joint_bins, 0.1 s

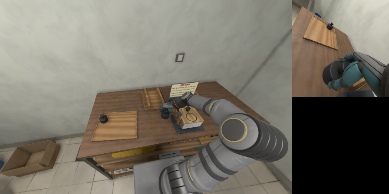R joints 92 22 73 119 20 41 -82, 430 -66 146, 0 1 -100, 71 70 1, 52, tips 14 4 105, 19 69 106, 4 68 105. Torso joints 577. Base. Camera 22 144 696, 73 -13 -67, -17 -99 0

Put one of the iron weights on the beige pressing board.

129 135 122 115 119 145 119 117 128 128 128 128 128 128 128 128 128 128 128 128 128
